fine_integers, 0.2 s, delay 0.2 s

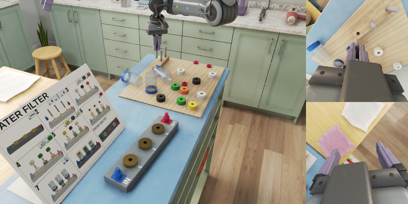R 429 -383 353, 46 -14 -88, -29 -96 0, 94. L 41 -91 135, 1 -1 -100, -87 49 -2, 10. Base. Camera 839 780 638, -54 -61 -58, -74 67 -1
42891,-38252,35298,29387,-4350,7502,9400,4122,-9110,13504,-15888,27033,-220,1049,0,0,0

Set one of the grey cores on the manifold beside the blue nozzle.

42904,-38232,35301,29391,-4352,7502,9400,9331,-4502,19589,-17150,26361,-88,0,12,10,-1
